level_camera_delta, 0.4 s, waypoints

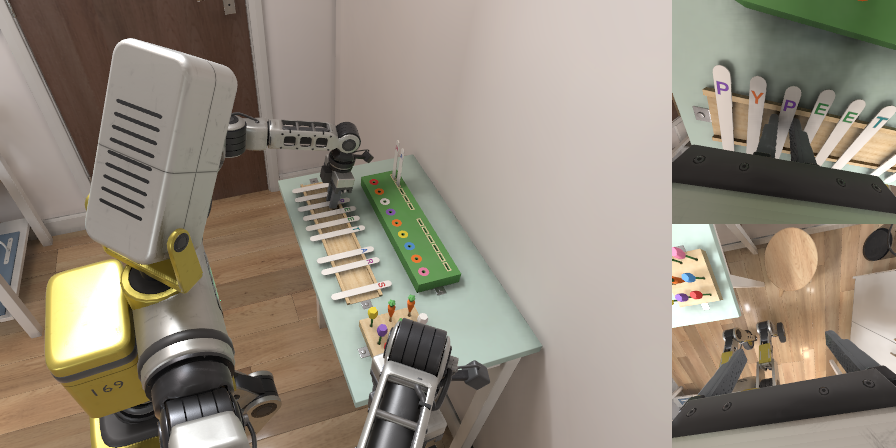R 92 686 268, 0 100 0, 37 0 -93, 110. L -4 930 982, -17 98 -5, 29 0 -96, 17. Base. Camera 947, 1 72 69, 100 -1 0

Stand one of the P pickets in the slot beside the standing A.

L504479500502500494483 B500500500
